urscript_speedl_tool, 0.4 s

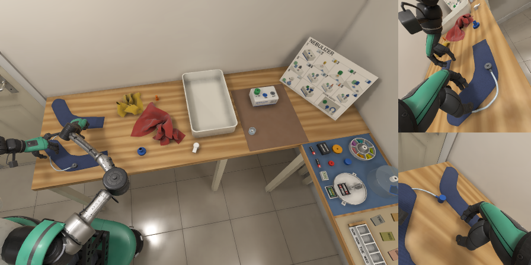R -614 1069 571, -1 100 1, -30 -2 95, 39, tips 14 20 124, 24 74 125, 7 74 125, -10 41 66, -22 40 59. L -747 1070 448, -1 100 0, -83 -1 -55, 39, tips 15 -20 124, 24 -74 126, 6 -74 125, -10 -40 66, -22 -39 59. Base. Camera 1997, 1 88 48, 100 -1 0

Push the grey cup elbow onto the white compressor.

speedl(in_tool([-0.006, -0.172, -0.001, 0.01, 0.00, 0.40]), a=5) # right
rq_move(151) # right
set_thumb([0.000, 0.000, 0.000]) # right
set_index([0.000, 0.000, 0.000]) # right
set_middle([0.000, 0.000, 0.000]) # right
set_ring([0.000, 0.000, 0.000]) # right
set_little([0.001, -0.003, 0.002]) # right
speedl(in_tool([-0.172, -0.036, 0.002, 0.00, 0.00, 1.04]), a=5) # left
rq_move(150) # left
set_thumb([0.000, 0.000, 0.000]) # left
set_index([0.000, 0.000, 0.000]) # left
set_middle([0.000, 0.000, 0.000]) # left
set_ring([0.000, 0.000, 0.000]) # left
set_little([0.000, 0.000, 0.000]) # left
set_base([0.000, 0.000, 0.000])
